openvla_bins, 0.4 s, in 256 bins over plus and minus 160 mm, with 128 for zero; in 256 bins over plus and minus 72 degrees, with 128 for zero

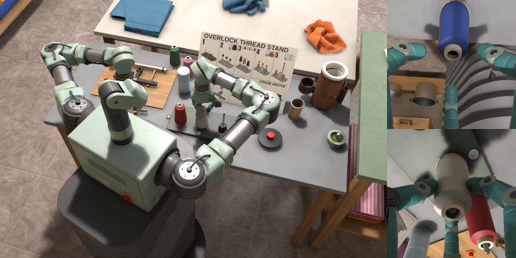R 36 -76 1543, 1 59 81, -98 18 -12, 37, tips 0 -26 146, 24 14 146, -23 14 146. L -284 -83 1528, -8 76 64, 95 -14 29, 66, tips 0 41 147, 36 -20 146, -35 -21 146. Base. Camera 1321, -1 -59 -81

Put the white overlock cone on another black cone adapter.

128 132 134 128 128 128 41 128 128 128 128 128 128 128 128 128 128 128 128 128 128 128 118 128 128 128 128 128 128 128 128 128 128 128 128
